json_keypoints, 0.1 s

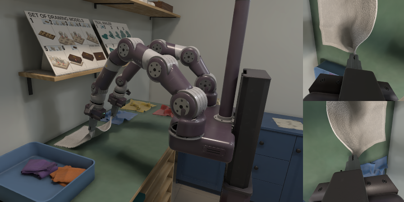R 569 -136 997, 26 0 -97, 97 -1 26, 3. L 566 77 994, 24 0 -97, -97 1 -24, 3. Base. Camera -77 902 1463, 35 -89 -29, -92 -38 5
{"right": {"points": [538.8, -136.2, 1113.4, 558.5, -136.3, 994.4, 580.4, -136.5, 1000.2]}, "left": {"points": [537.2, 76.7, 1110.4, 554.8, 76.6, 991.1, 576.9, 76.5, 996.6]}, "base": [0.0, 0.0, 0.000]}

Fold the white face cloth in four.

{"right": {"points": [526.5, -139.6, 1134.7, 546.1, -140.1, 1015.9, 566.1, -140.2, 1020.9]}, "left": {"points": [524.6, 74.1, 1131.8, 541.9, 74.7, 1012.7, 561.7, 74.5, 1017.3]}, "base": [0.0, 0.1, 0.000]}
